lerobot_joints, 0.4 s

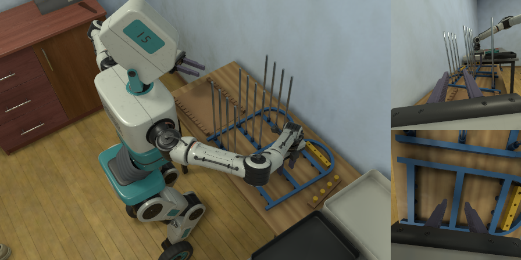R joints 100 60 -119 89 95 -69 -61, 479 -393 771, 0 0 -100, 100 -5 0, 50. L joints 85 82 -123 109 27 46 38, 438 197 924, 43 -90 0, -90 -43 0, 40. Torso joints 290. Base. Camera -246 -1008 2189, 29 56 -78, 84 -54 -8
{"right_j1.pos": 99.5, "right_j2.pos": 60.3, "right_j3.pos": -119.0, "right_j4.pos": 89.2, "right_j5.pos": 95.2, "right_j6.pos": -69.4, "right_j7.pos": -60.6, "right_grip.pos": 39, "left_j1.pos": 85.4, "left_j2.pos": 81.6, "left_j3.pos": -122.5, "left_j4.pos": 109.2, "left_j5.pos": 27.0, "left_j6.pos": 45.7, "left_j7.pos": 38.0, "left_grip.pos": 31, "t1.pos": 290.2, "forward.pos": 0.0, "left.pos": 0.0, "turn_left.pos": 0.0}

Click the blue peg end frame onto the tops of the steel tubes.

{"right_j1.pos": 96.5, "right_j2.pos": 58.7, "right_j3.pos": -120.7, "right_j4.pos": 87.3, "right_j5.pos": 94.8, "right_j6.pos": -65.1, "right_j7.pos": -60.8, "right_grip.pos": 39, "left_j1.pos": 85.0, "left_j2.pos": 81.3, "left_j3.pos": -122.6, "left_j4.pos": 109.0, "left_j5.pos": 27.3, "left_j6.pos": 45.9, "left_j7.pos": 37.4, "left_grip.pos": 31, "t1.pos": 292.6, "forward.pos": 0.0, "left.pos": 0.0, "turn_left.pos": 0.0}
